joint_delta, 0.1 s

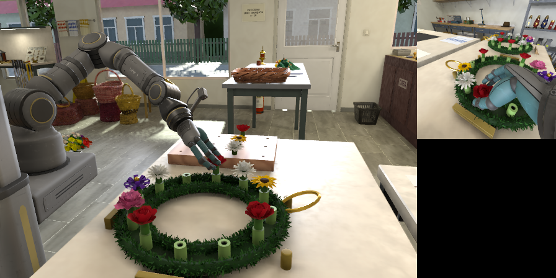R joints 19 57 -79 117 40 14 84, 5 -497 50, 4 -68 -73, -100 -5 0, 39, tips 14 12 105, 18 63 105, 3 65 106. Torso joints 521. Base. Camera -664 -597 317, 94 16 -31, 16 -99 -3

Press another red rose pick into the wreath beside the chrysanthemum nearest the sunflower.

R501501504502502496501487t500500501i500499500m500499500 B500500500
